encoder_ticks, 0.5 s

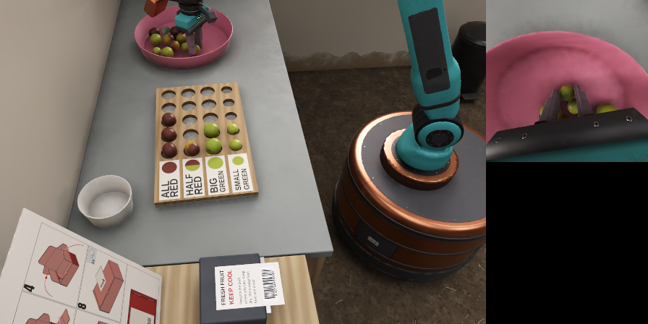R joints 11 21 86 0 72 19, 844 -151 27, 0 0 -100, 50 87 0, 28. Camera 703 902 721, -1 -64 -77, -100 1 0
2173,2291,3029,2049,2872,2266,28

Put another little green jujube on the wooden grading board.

2171,2291,3028,2044,2873,2269,24
